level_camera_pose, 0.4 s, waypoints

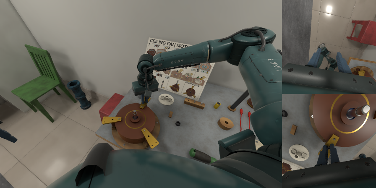R 19 417 359, 0 100 -1, -95 -1 -30, 10. L -406 324 102, 0 100 1, 45 -1 89, 46. Base. Head -18 46. Camera 506, 0 72 70, 100 0 0
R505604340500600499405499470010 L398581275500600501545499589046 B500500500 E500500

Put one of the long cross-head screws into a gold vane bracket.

R504605340500600499416501554000 L398581276
